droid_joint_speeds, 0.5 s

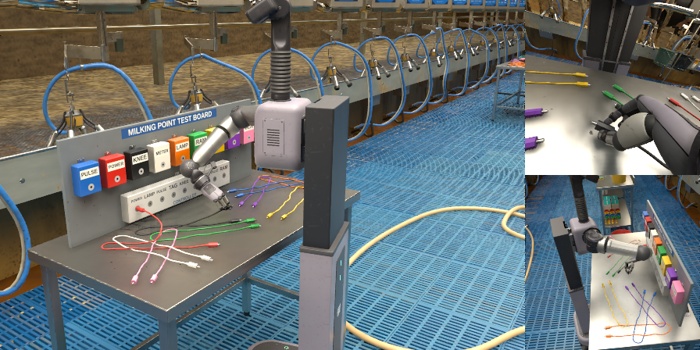R joints 81 35 61 94 122 82 100, 293 -109 835, -35 -42 -84, -77 64 0, 3, tips 13 27 104, 15 49 105, 5 37 61, -8 34 54. Torso joints 822. Base. Camera -466 1565 1530, 33 -90 -30, -94 -35 0

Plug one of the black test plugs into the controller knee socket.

[0.04, 0.02, 0.01, 0.04, 0.02, 0.01, 0.03, 1.00, 0.004, 0.016, -0.008, 0.001, -0.015, -0.009, 0.000, 0.000, -0.008, 0.000, 0.000, -0.003, 0.000, 0.000, 0.000, 0.000]
